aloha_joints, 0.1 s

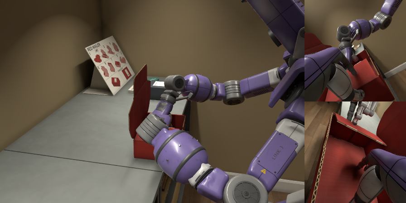R joints 89 14 -51 80 68 -75 -30, 564 55 814, 2 1 -100, 20 98 2, 69, tips 17 -12 122, 15 100 125, 6 43 75, -10 40 66. L joints 58 52 -14 103 109 -70 -53, 494 188 888, 13 -43 -89, -25 86 -45, 24, tips 15 -19 124, 15 -74 125, 7 -43 74, -10 -40 66. Torso joints 327. Base. Camera 152 1011 1385, 40 -84 -37, -90 -43 0
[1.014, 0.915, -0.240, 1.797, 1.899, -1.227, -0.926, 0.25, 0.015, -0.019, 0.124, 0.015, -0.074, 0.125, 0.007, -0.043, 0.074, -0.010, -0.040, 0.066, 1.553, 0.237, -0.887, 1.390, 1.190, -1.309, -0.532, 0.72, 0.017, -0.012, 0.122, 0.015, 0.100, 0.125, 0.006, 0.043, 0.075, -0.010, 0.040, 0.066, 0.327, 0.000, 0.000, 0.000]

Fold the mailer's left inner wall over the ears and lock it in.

[1.004, 0.888, -0.246, 1.759, 1.906, -1.233, -0.974, 0.30, 0.015, -0.018, 0.124, 0.015, -0.081, 0.126, 0.007, -0.043, 0.074, -0.010, -0.040, 0.066, 1.541, 0.239, -0.892, 1.383, 1.190, -1.304, -0.541, 0.56, 0.019, -0.008, 0.123, 0.018, 0.091, 0.127, 0.006, 0.043, 0.075, -0.010, 0.040, 0.066, 0.327, 0.000, 0.000, 0.000]
